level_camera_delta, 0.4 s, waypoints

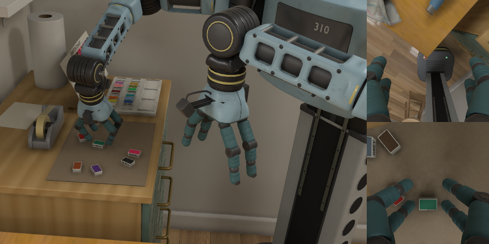R -184 615 995, 8 95 30, 97 0 -25, 40, tips 19 -28 131, 19 28 131, -19 28 131, -19 -28 131. L 84 420 630, 0 100 0, -59 0 81, 112, tips 19 66 131, 19 -66 131, -19 -66 131, -19 66 131. Base. Camera 1446, 3 49 87, 100 -6 0

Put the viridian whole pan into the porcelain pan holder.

R500507499500500500501t500500500i500499500m500500500r500500500 L500500500500500500500 B500500500
